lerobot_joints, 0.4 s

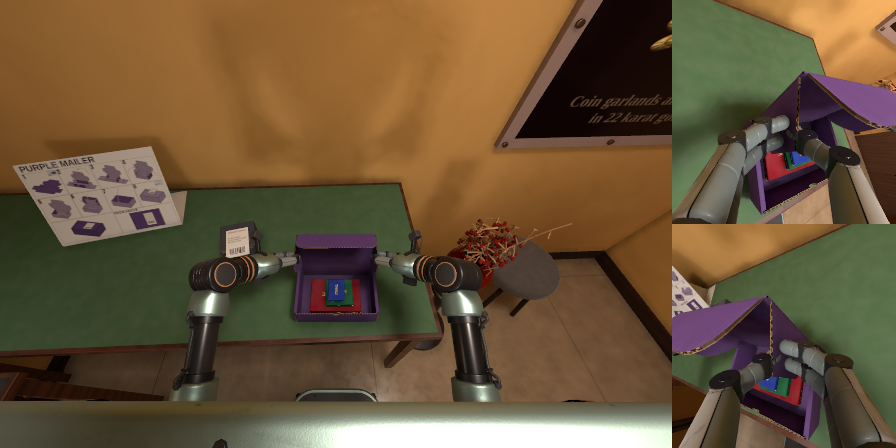R joints -11 0 118 32 -70 84, 476 -119 197, 55 50 -67, 23 -86 -46, 0, tips 0 -11 147, 12 4 145, -12 8 146. L joints -12 0 118 33 -70 85, 475 121 197, 55 -51 -67, -23 -86 46, 0, tips 0 11 146, 12 -3 145, -12 -7 145. Torso joints 883. Base. Head 0 53. Camera 125 0 817, 60 0 -80, 0 -100 0
{"right_j1.pos": -11.4, "right_j2.pos": -0.3, "right_j3.pos": 117.9, "right_j4.pos": 32.1, "right_j5.pos": -70.4, "right_j6.pos": 84.2, "right_grip.pos": 0, "right_thumb_x.pos": 0.0, "right_thumb_y.pos": -10.8, "right_thumb_z.pos": 146.6, "right_index_x.pos": 11.5, "right_index_y.pos": 3.8, "right_index_z.pos": 144.6, "right_middle_x.pos": -11.5, "right_middle_y.pos": 7.9, "right_middle_z.pos": 146.1, "left_j1.pos": -11.5, "left_j2.pos": 0.5, "left_j3.pos": 118.0, "left_j4.pos": 32.9, "left_j5.pos": -70.3, "left_j6.pos": 84.8, "left_grip.pos": 0, "left_thumb_x.pos": 0.0, "left_thumb_y.pos": 11.4, "left_thumb_z.pos": 146.3, "left_index_x.pos": 11.5, "left_index_y.pos": -2.5, "left_index_z.pos": 145.3, "left_middle_x.pos": -11.5, "left_middle_y.pos": -7.4, "left_middle_z.pos": 145.4, "t1.pos": 883.3, "forward.pos": 0.0, "left.pos": 0.0, "turn_left.pos": 0.0, "pan.pos": 0.1, "tilt.pos": 52.9}

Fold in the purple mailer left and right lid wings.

{"right_j1.pos": -15.0, "right_j2.pos": -3.5, "right_j3.pos": 118.5, "right_j4.pos": 31.6, "right_j5.pos": -64.9, "right_j6.pos": 89.4, "right_grip.pos": 0, "right_thumb_x.pos": 0.0, "right_thumb_y.pos": 16.9, "right_thumb_z.pos": 128.8, "right_index_x.pos": 11.5, "right_index_y.pos": -7.0, "right_index_z.pos": 139.7, "right_middle_x.pos": -11.5, "right_middle_y.pos": -15.2, "right_middle_z.pos": 134.9, "left_j1.pos": -15.1, "left_j2.pos": -2.8, "left_j3.pos": 118.6, "left_j4.pos": 32.0, "left_j5.pos": -64.6, "left_j6.pos": 90.2, "left_grip.pos": 0, "left_thumb_x.pos": 0.0, "left_thumb_y.pos": -16.1, "left_thumb_z.pos": 129.5, "left_index_x.pos": 11.5, "left_index_y.pos": 10.3, "left_index_z.pos": 138.2, "left_middle_x.pos": -11.5, "left_middle_y.pos": 11.8, "left_middle_z.pos": 136.3, "t1.pos": 883.1, "forward.pos": 0.0, "left.pos": 0.0, "turn_left.pos": 0.0, "pan.pos": 0.1, "tilt.pos": 52.9}
